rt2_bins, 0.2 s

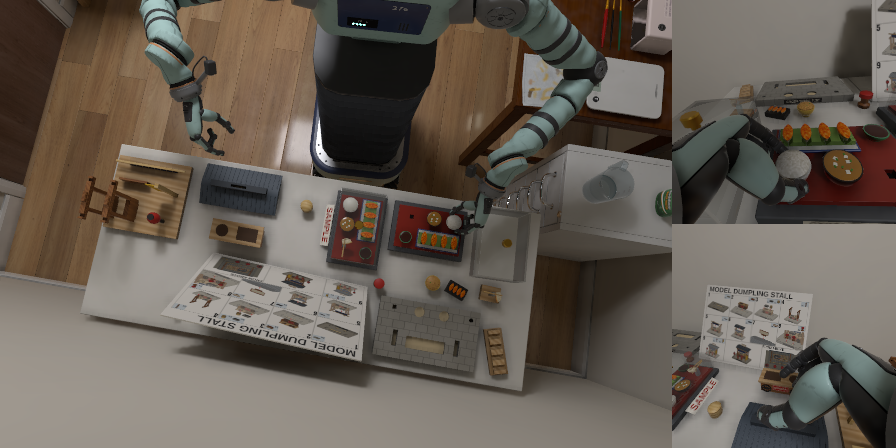R 389 -311 246, 17 64 -75, 97 -26 0, 26, tips 13 12 104, 12 66 105, 5 36 62. L 477 258 47, 22 -58 -78, -94 -35 -1, 22, tips 13 -15 104, 12 -61 105, 6 -38 53. Base. Camera 675 -34 1184, -14 -1 -99, -11 99 0

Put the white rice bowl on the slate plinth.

0 128 128 128 128 128 128 172 128 128 128 128 128 128 128 128 128 128 128 128 128 128 128 235 128 130 128 128 126 128 128 128 128 128 128 128
